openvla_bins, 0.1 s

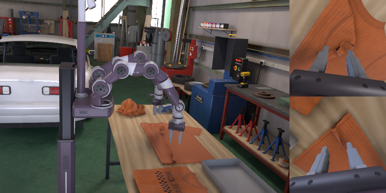R 187 270 1653, -6 96 26, -96 -14 26, 44. L 98 131 2122, -6 96 27, 72 -14 68, 45. Base. Camera 1654, 7 -96 -27

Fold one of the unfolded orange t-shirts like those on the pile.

127 127 128 128 128 128 118 127 128 128 128 128 128 121 131 128 128
